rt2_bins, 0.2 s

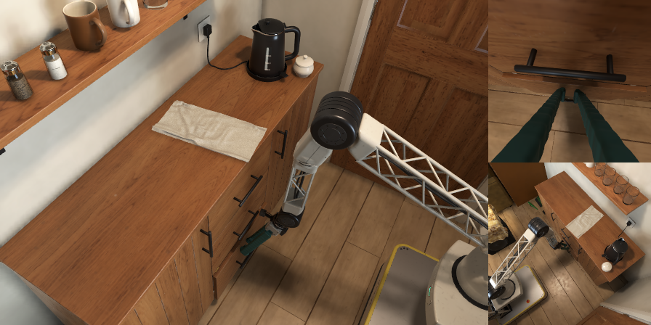R 913 141 172, 39 6 -92, 0 -100 -7, 31. Camera 513 942 1822, 31 -57 -76, -86 -51 3

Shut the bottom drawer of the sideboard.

0 128 128 128 128 128 128 214
